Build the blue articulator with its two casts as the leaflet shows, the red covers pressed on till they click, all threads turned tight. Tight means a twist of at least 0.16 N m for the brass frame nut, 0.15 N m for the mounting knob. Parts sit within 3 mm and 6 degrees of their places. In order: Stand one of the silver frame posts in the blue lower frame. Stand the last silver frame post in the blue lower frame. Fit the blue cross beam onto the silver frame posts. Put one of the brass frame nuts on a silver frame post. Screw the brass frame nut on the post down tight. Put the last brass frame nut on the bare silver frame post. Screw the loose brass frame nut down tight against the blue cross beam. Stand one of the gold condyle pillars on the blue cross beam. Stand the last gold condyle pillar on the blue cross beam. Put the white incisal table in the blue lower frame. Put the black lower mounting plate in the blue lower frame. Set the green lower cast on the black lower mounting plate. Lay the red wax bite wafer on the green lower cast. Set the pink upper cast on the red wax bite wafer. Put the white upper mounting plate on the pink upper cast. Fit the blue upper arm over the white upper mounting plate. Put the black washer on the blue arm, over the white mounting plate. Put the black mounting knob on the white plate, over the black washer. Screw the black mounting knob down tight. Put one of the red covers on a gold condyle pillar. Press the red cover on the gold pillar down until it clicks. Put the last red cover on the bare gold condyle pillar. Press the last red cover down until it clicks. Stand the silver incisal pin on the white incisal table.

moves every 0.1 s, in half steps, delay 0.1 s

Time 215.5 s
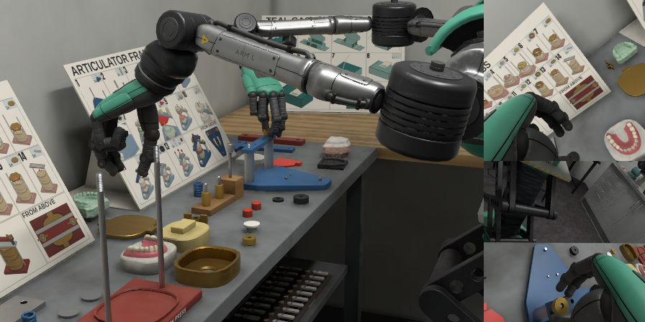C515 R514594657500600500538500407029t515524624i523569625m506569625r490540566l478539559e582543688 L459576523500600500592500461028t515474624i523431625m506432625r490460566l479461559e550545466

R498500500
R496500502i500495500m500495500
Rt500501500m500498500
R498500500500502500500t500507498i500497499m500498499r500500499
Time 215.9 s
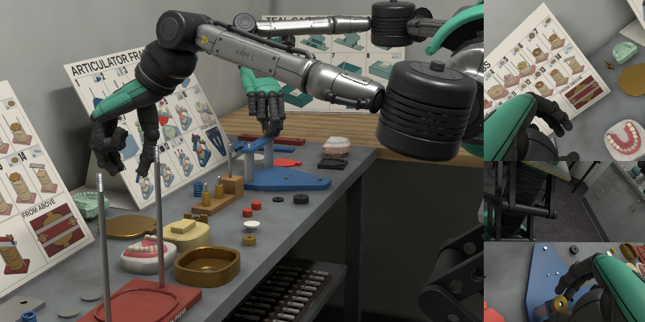C515 R513594657500600500538500407019t515529625i523563626m506564625r490540566l478539559e582543687 L459576523500600500592500461028t515474624i523431625m506432625r490460566l479461559e550545466

Rt501516495i499493498m500494497r500500497l501500498
R500498500500506500500t502521493i499491497m500492496
R502498500500510500500t502520493i499491497r500500497l501501497
R502498498500522500500r500500497
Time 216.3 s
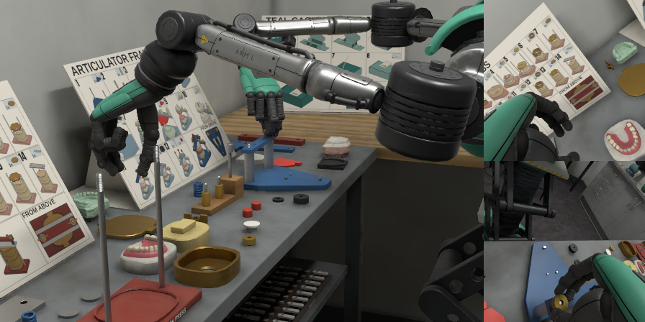C515 R513594657500600500534500406014t515532624i524562625m506562624r490540563l479540557e583544688 L459576523500600500592500461028t515474624i523431625m506432625r490460566l479461559e550545466

R502498498500536502500t502517494m499493498l500500498e532494525
R502498498500556502500t503519494i498491497m499492498r500500497l500500498
R502498498500572502500l500500498
R500498498500578500500t503516495i498492498m500494498r500500497l500501498e565490536
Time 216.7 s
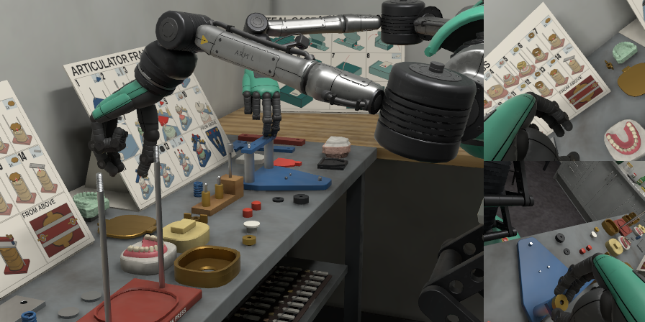C515 R513594657500600501497501400014t515532624i524561625m506561624r490540560l479540554e591543694 L459576523500600500592500461028t515474624i523431625m506432625r490460566l479461559e550545466

R500498498500580502500r500501497l500501498
R500500498500580502500t502515495i499493498m500495498l500501498
R500500500498578502500t501509497i499496498m500498499l500501498
R500498500498564502500r499501499e543482514
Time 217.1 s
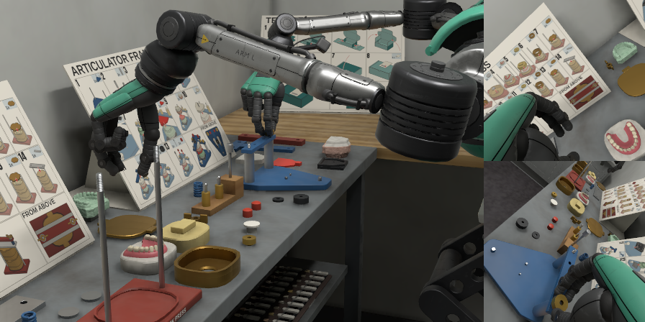C515 R513594657500600500444501417014t514532624i524561625m506561624r490541557l478542552e604541700 L459576523500600500592500461028t515474624i523431625m506432625r490460566l479461559e550545466

R500498500500548502500t502508498i499497499m500499499
R500498500500528500500t504509498i499496499m500498499r499501499
Rt504511497i499494499m500496499r500502499
Rt505512497
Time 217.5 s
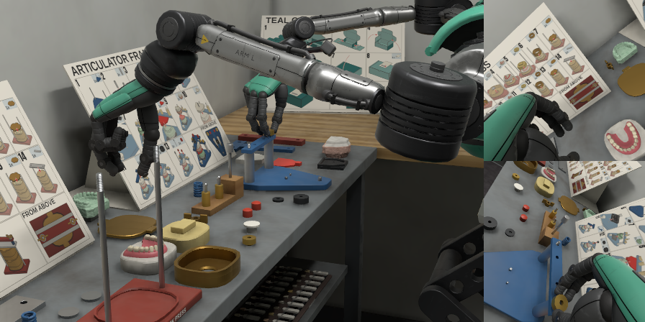C515 R513594657500600500427500432015t513531624i524562625m506562624r490542556l478542551e608538701 L459576523500600500592500461028t515474624i523431625m506432625r490460566l479461559e550545466

Rt505513496i499493498m500495498
Rt505518494i498491497m500493497
R500500498500504500500t507529488i498485494m500488494r500500501
R500500498500508500500t507533485i497483493m499486493
R502498498500518502500t508535484i497482493m499486493
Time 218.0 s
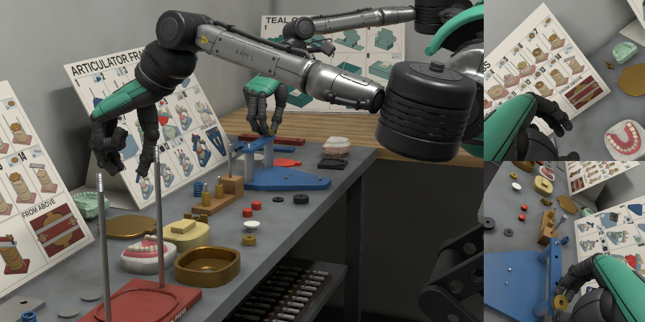C515 R513595657500600500425500434013t513532624i524561625m506560624r490543556l478542551e608538701 L459576523500600500592500461028t515474624i523431625m506432625r490460566l479461559e550545466

R502498498500528502500r500500499
R500498498500534500500t508531487i497484494m500488495
R500498498500536500500
R500498498500524500500t509531486
